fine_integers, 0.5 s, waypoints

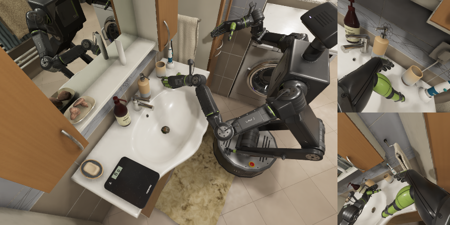R 457 -103 275, 26 88 -40, 94 -32 -11, 96, tips 15 -12 123, 21 106 124, 4 106 125, -13 107 122, -28 104 102. L 655 161 106, 56 -64 -52, -73 -69 6, 89, tips 15 5 125, 21 -99 126, 4 -99 126, -12 -100 122, -28 -99 105. Camera 306 884 884, 26 -50 -83, -90 -44 -2
45697,-10261,27509,-17990,-11938,-10860,9600,1493,-1201,12307,2112,10563,12425,394,10631,12533,-1256,10666,12163,-2816,10434,10224,65487,16066,10597,22369,-9164,12066,8945,1487,542,12453,2104,-9913,12559,405,-9893,12552,-1248,-10006,12159,-2769,-9950,10489

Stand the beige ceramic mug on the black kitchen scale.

45664,-10300,27520,-17975,-11946,-10872,9600,1492,-1200,12307,2113,10562,12425,393,10631,12533,-1256,10666,12164,-2816,10434,10224,72765,12190,8353,23409,-9740,11867,8908,1426,522,12450,2102,-9961,12541,403,-9875,12553,-1252,-9988,12161,-2759,-9972,10519
